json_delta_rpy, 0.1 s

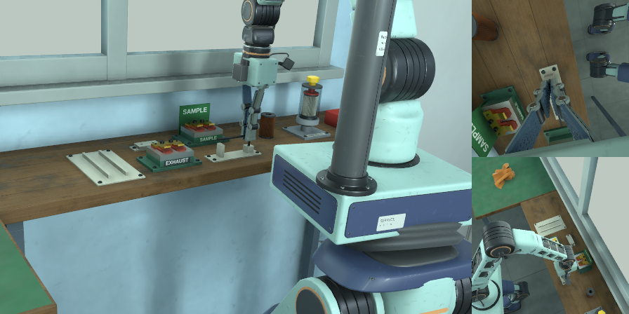R 432 52 54, 0 0 -100, -98 -20 0, 4. Camera -705 610 454, 85 -40 -35, -39 -92 8

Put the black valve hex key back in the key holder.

{"arm": {"position": {"x": 0.1, "y": 0.1, "z": -2.8}, "grip": 0.00}}
